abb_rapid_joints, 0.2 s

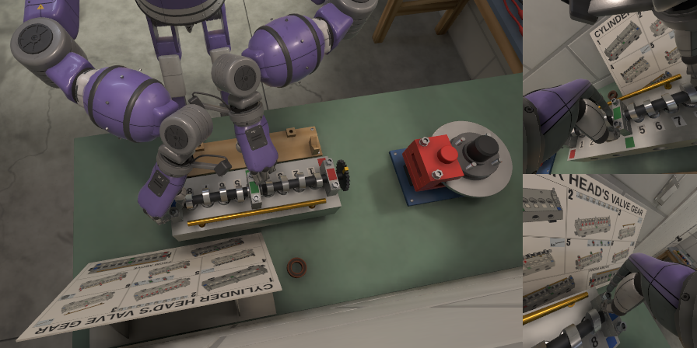R joints 104 11 -86 66 48 -100 104, 624 -76 158, 0 1 -100, 62 -79 -1, 9, tips 15 30 124, 15 64 126, 6 44 74, -10 40 66. L joints 99 34 -79 101 44 -89 79, 570 103 171, 1 0 -100, -97 -25 -1, 16, tips 15 -26 125, 15 -69 126, 6 -44 75, -10 -40 66. Torso joints 474. Base. Camera 843 51 868, -35 9 -93, 19 98 3
T_ROB_R: MoveAbsJ [104.0,11.1,-86.1,66.3,47.6,-99.8,103.7], vmax, fine, tool0;
T_ROB_R: g_MoveTo 8.8;
T_ROB_R: Set_thumb [14.7,29.9,124.5];
T_ROB_R: Set_index [15.3,63.8,125.5];
T_ROB_R: Set_middle [6.4,43.7,74.3];
T_ROB_R: Set_ring [-9.9,40.3,66.0];
T_ROB_L: MoveAbsJ [98.9,33.7,-79.4,101.1,44.3,-88.9,79.1], vmax, fine, tool0;
T_ROB_L: g_MoveTo 15.8;
T_ROB_L: Set_thumb [14.8,-25.6,124.7];
T_ROB_L: Set_index [15.3,-69.2,126.2];
T_ROB_L: Set_middle [6.0,-43.7,74.6];
T_ROB_L: Set_ring [-10.1,-40.1,66.0];
Set_torso [473.6];
Set_base [0.0,0.0,0.0];

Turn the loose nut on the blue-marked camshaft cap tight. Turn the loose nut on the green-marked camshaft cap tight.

T_ROB_R: MoveAbsJ [104.1,11.1,-86.1,66.3,47.6,-99.7,103.7], vmax, fine, tool0;
T_ROB_R: g_MoveTo 8.5;
T_ROB_R: Set_thumb [14.6,30.2,124.4];
T_ROB_R: Set_index [15.2,63.6,125.5];
T_ROB_R: Set_middle [6.3,43.8,74.4];
T_ROB_R: Set_ring [-9.8,39.9,65.3];
T_ROB_L: MoveAbsJ [97.6,33.4,-79.9,100.8,42.9,-88.7,80.4], vmax, fine, tool0;
T_ROB_L: g_MoveTo 16.3;
T_ROB_L: Set_thumb [14.9,-25.6,124.8];
T_ROB_L: Set_index [15.9,-68.6,126.1];
T_ROB_L: Set_middle [5.9,-43.7,74.7];
T_ROB_L: Set_ring [-10.0,-39.9,66.2];
Set_base [0.0,0.1,0.0];
